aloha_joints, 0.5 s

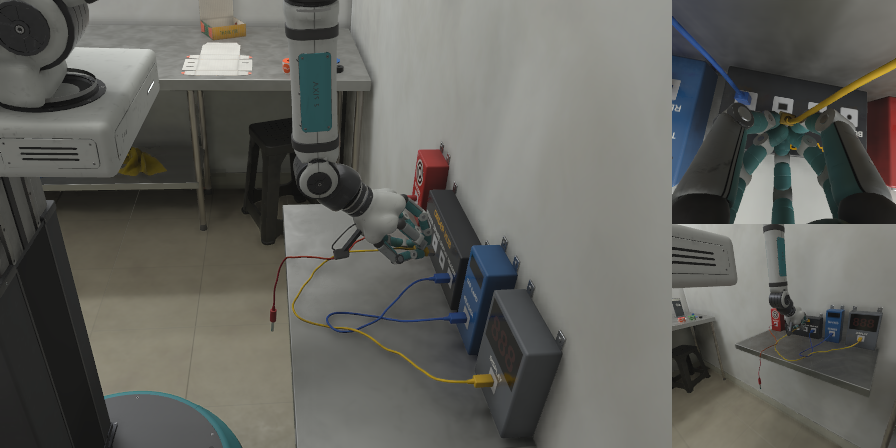R joints -4 58 119 -1 -49 -45, 637 48 890, 78 7 -62, 37 75 55, 7, tips 0 -19 146, 18 1 144, 5 5 145, -6 5 144, 0 -5 141. Torso joints 825. Camera 398 -819 1511, 8 83 -55, 100 -6 4
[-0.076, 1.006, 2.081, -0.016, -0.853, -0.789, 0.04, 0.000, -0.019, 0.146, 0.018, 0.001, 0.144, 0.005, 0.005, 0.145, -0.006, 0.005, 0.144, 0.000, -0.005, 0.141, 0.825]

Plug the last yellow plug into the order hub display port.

[-0.116, 1.165, 2.009, 0.085, -1.109, -0.901, 0.00, 0.000, -0.009, 0.140, 0.003, -0.001, 0.137, -0.005, -0.007, 0.135, 0.004, -0.005, 0.136, 0.006, 0.003, 0.136, 0.825]
